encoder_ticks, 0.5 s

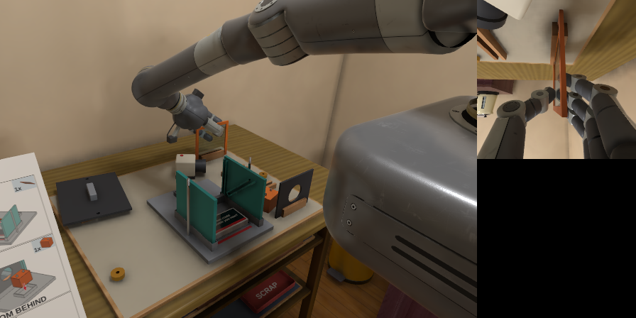R joints 14 96 50 40 96 -96 -118, 816 -188 108, 13 -78 -61, 99 13 5, 0, tips 0 -13 177, 30 10 178, 0 9 179, -30 13 178. Torso joints 976. Base. Camera 19 363 504, 69 -57 -45, -61 -79 7
2205,3142,2614,2500,3144,957,709,0,0,-13,177,30,10,178,0,9,179,-30,13,178,976,0,0,2048

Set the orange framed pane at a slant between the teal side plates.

2223,3111,2615,2548,3156,938,729,0,0,6,168,30,1,174,0,3,175,-30,2,174,976,0,0,2048
